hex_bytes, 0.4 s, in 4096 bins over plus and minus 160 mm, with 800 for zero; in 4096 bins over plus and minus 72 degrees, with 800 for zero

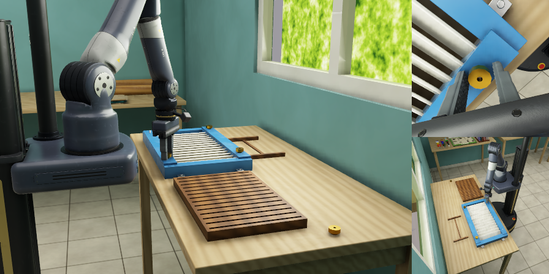R -131 411 1395, 0 100 -1, -33 0 -94, 34. Base. Camera 448, 0 24 97, 100 0 0

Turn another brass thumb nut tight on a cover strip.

7FB7F78088017FD24BAFF800800800
